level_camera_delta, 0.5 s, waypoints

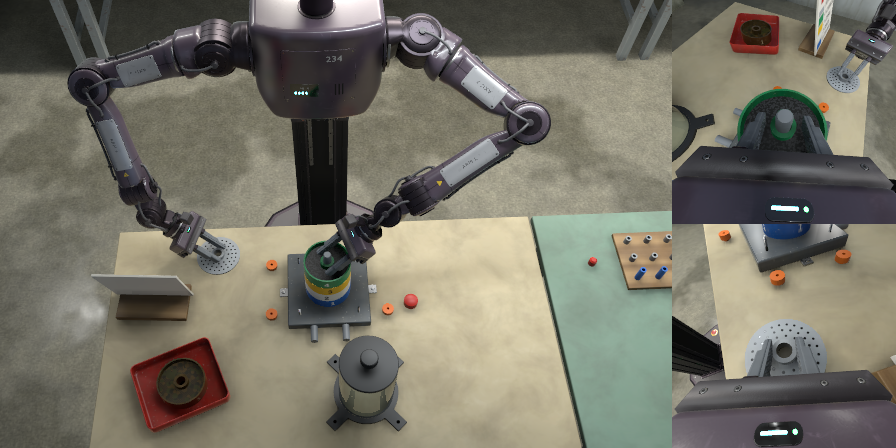R -319 1623 954, 74 64 -20, -26 0 -96, 31. L -25 1483 848, -72 64 -27, -35 0 94, 50. Base. Camera 1643, 0 84 54, 100 0 0

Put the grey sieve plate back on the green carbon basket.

R524433492500500500469 L551467507500500500504 B500500500
